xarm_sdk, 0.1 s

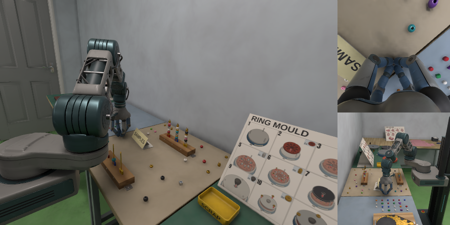R 451 251 20, 0 0 -100, 4 100 0, 8, tips 0 -14 157, 14 0 158, 0 13 157, -13 0 158. Base. Camera 79 -560 442, 64 71 -31, 76 -65 7
arm.set_servo_cartesian([450.9, 251.2, 19.6, -180.0, 0.0, 177.5])
arm.set_gripper_position(44)
arm.move_thumb(0.0, -14.4, 156.8)
arm.move_index(14.1, 0.0, 158.1)
arm.move_middle(0.0, 12.9, 157.3)
arm.move_ring(-12.6, 0.0, 158.3)
base.move(0.0, 0.0, 0.0)

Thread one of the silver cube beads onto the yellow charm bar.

arm.set_servo_cartesian([449.2, 247.4, 40.5, -180.1, 0.0, 177.7])
arm.set_gripper_position(0)
arm.move_thumb(0.0, -11.6, 155.9)
arm.move_index(5.6, 0.0, 154.1)
arm.move_middle(0.0, 7.1, 153.9)
arm.move_ring(-3.9, 0.0, 153.9)
